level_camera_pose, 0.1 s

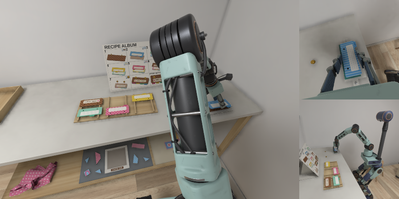R 392 522 554, 56 82 12, 22 0 -98, 55. Base. Camera 579, 0 68 74, 100 0 0
R598630389556582512522500402055 B500500500

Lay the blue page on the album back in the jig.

R598632389556582513523500403049
